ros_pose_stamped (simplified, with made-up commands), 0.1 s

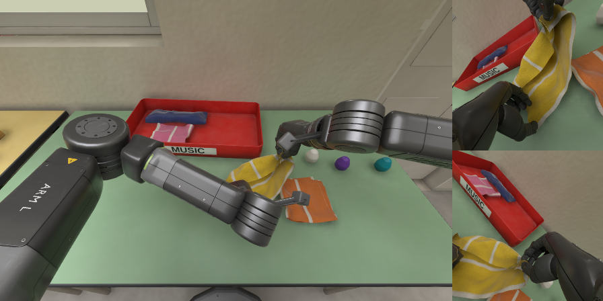R 475 -158 138, 7 2 -100, 96 26 7, 0, tips 15 44 122, 21 57 125, 4 56 124, -12 53 122, -28 55 109. L 378 -47 20, 3 -4 -100, -96 -26 -2, 32, tips 15 -23 124, 21 -70 125, 4 -70 125, -12 -71 122, -27 -73 109. Base. Head 0 40. Camera 140 -1 514, 68 0 -74, 0 -100 0
right_pose: {position: {x: 0.4748, y: -0.1578, z: 0.1376}, orientation: {x: 0.608, y: 0.793, z: 0.029, w: 0.023}}
right_gripper: {position: 0.0000}
right_thumb: {thumb_x: 0.0154, thumb_y: 0.0436, thumb_z: 0.1223}
right_index: {index_x: 0.0211, index_y: 0.0575, index_z: 0.1252}
right_middle: {middle_x: 0.0038, middle_y: 0.0564, middle_z: 0.1245}
right_ring: {ring_x: -0.0123, ring_y: 0.0527, ring_z: 0.1218}
right_little: {little_x: -0.0277, little_y: 0.0548, little_z: 0.1089}
left_pose: {position: {x: 0.3775, y: -0.0470, z: 0.0199}, orientation: {x: 0.795, y: -0.607, z: 0.024, w: 0.009}}
left_gripper: {position: 0.0317}
left_thumb: {thumb_x: 0.0150, thumb_y: -0.0235, thumb_z: 0.1243}
left_index: {index_x: 0.0210, index_y: -0.0702, index_z: 0.1250}
left_middle: {middle_x: 0.0040, middle_y: -0.0702, middle_z: 0.1251}
left_ring: {ring_x: -0.0124, ring_y: -0.0708, ring_z: 0.1216}
left_little: {little_x: -0.0274, little_y: -0.0732, little_z: 0.1095}
base: {forward: 0.0000, left: 0.0000, turn_left: 0.000}
head: {pan: 0.001, tilt: 0.698}

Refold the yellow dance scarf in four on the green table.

right_pose: {position: {x: 0.4748, y: -0.1581, z: 0.1375}, orientation: {x: 0.608, y: 0.793, z: 0.028, w: 0.024}}
right_thumb: {thumb_x: 0.0166, thumb_y: 0.0516, thumb_z: 0.1193}
right_index: {index_x: 0.0210, index_y: 0.0516, index_z: 0.1228}
right_middle: {middle_x: 0.0039, middle_y: 0.0542, middle_z: 0.1235}
right_ring: {ring_x: -0.0123, ring_y: 0.0526, ring_z: 0.1218}
left_pose: {position: {x: 0.3774, y: -0.0473, z: 0.0173}, orientation: {x: 0.794, y: -0.607, z: 0.024, w: 0.009}}
left_gripper: {position: 0.0315}
left_thumb: {thumb_x: 0.0151, thumb_y: -0.0231, thumb_z: 0.1243}
left_index: {index_x: 0.0210, index_y: -0.0704, index_z: 0.1251}
left_middle: {middle_x: 0.0040, middle_y: -0.0701, middle_z: 0.1251}
left_ring: {ring_x: -0.0124, ring_y: -0.0707, ring_z: 0.1216}
left_little: {little_x: -0.0275, little_y: -0.0737, little_z: 0.1094}
base: {forward: 0.0000, left: 0.0002, turn_left: 0.000}
